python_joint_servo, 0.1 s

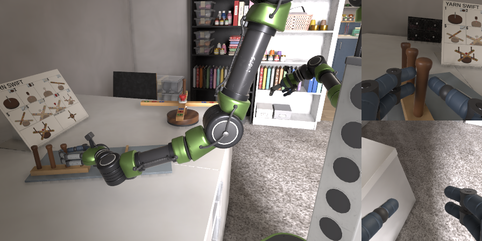R joints 31 -16 126 51 -82 63, 482 -329 146, 68 -18 -71, -26 -97 0, 59, tips 0 -39 145, 12 37 146, -12 37 146. L joints 62 10 64 97 -58 -15, 487 696 82, 71 70 -7, 70 -72 0, 16, tips 0 17 145, 12 -16 147, -12 -16 147. Torso joints 588. Base. Camera -390 728 511, 81 -45 -37, -49 -87 -1
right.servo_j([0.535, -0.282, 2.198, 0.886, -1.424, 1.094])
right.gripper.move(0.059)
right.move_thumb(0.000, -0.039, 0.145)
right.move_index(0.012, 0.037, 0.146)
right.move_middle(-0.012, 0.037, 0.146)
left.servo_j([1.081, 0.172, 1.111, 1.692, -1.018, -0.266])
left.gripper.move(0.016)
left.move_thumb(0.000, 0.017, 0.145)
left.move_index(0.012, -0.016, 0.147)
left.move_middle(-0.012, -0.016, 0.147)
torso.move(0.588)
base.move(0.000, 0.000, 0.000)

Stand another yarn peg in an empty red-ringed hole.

right.servo_j([0.536, -0.282, 2.198, 0.888, -1.424, 1.093])
right.gripper.move(0.060)
right.move_index(0.012, 0.038, 0.146)
right.move_middle(-0.012, 0.038, 0.146)
left.servo_j([1.082, 0.172, 1.111, 1.691, -1.018, -0.265])
left.gripper.move(0.010)
left.move_thumb(0.000, 0.014, 0.145)
left.move_index(0.012, -0.013, 0.147)
left.move_middle(-0.012, -0.014, 0.147)
